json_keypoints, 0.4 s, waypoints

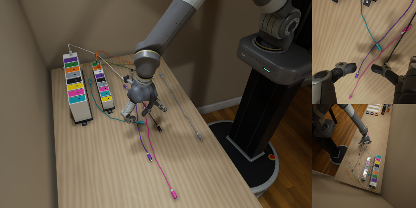R 675 -61 106, 20 2 -98, -95 -23 -20, 37, tips 0 -31 158, 30 125 157, 0 29 160, -30 122 159. Base. Camera 929 532 813, -35 -62 -70, -87 50 0
{"arm": {"points": [651.4, -63.6, 224.1, 702.1, -54.7, 112.0, 647.7, -67.8, 100.9], "thumb": [0.0, -31.3, 157.7], "index": [30.3, 124.7, 157.0], "middle": [0.0, 29.0, 160.0], "ring": [-30.3, 122.1, 159.3]}, "base": [0.0, 0.0, 0.000]}

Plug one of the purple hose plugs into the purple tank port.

{"arm": {"points": [690.3, 35.7, 183.2, 719.4, 46.4, 63.9, 662.9, 39.9, 63.1], "thumb": [0.0, -31.2, 157.6], "index": [30.3, 125.4, 156.6], "middle": [0.0, 28.9, 160.1], "ring": [-30.3, 125.7, 155.9]}, "base": [0.1, 0.0, 0.000]}
